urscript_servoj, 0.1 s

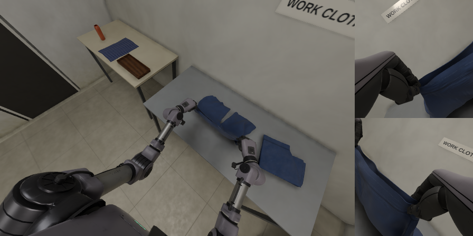R joints 4 1 96 40 -35 -41, 590 -184 216, 55 22 -81, 74 31 59, 0, tips 14 39 125, 21 51 126, 5 50 126, -11 47 122, -28 48 110. L joints 16 -3 81 37 -32 -43, 661 158 216, 55 -22 -81, -75 30 -59, 0, tips 14 -42 122, 21 -51 126, 5 -43 123, -11 -47 122, -28 -48 109. Torso joints 642. Base. Head 31 63. Camera 214 33 935, 39 23 -89, 52 -85 0
servoj([0.0741, 0.0088, 1.6821, 0.6944, -0.6165, -0.7116]) # right
rq_move(255) # right
set_thumb([0.014, 0.039, 0.125]) # right
set_index([0.021, 0.051, 0.126]) # right
set_middle([0.005, 0.050, 0.126]) # right
set_ring([-0.011, 0.047, 0.122]) # right
set_little([-0.028, 0.048, 0.110]) # right
servoj([0.2879, -0.0598, 1.4110, 0.6502, -0.5600, -0.7430]) # left
rq_move(255) # left
set_thumb([0.014, -0.042, 0.122]) # left
set_index([0.021, -0.051, 0.126]) # left
set_middle([0.005, -0.043, 0.123]) # left
set_ring([-0.011, -0.047, 0.122]) # left
set_little([-0.028, -0.048, 0.109]) # left
set_torso([0.642])
set_base([0.000, 0.000, 0.0000])
set_head([0.5454, 1.1014])

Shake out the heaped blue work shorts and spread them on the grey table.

servoj([-0.0225, -0.0019, 1.7067, 0.7588, -0.5651, -0.8002]) # right
set_thumb([0.021, 0.079, 0.103]) # right
set_index([0.019, 0.026, 0.113]) # right
set_middle([0.005, 0.038, 0.119]) # right
set_little([-0.029, 0.049, 0.110]) # right
servoj([0.1900, -0.0361, 1.4584, 0.7377, -0.5264, -0.8183]) # left
set_thumb([0.020, -0.074, 0.105]) # left
set_index([0.019, -0.026, 0.113]) # left
set_middle([0.005, -0.036, 0.119]) # left
set_ring([-0.010, -0.047, 0.122]) # left
set_little([-0.029, -0.048, 0.109]) # left
set_base([0.000, 0.000, 0.0001])
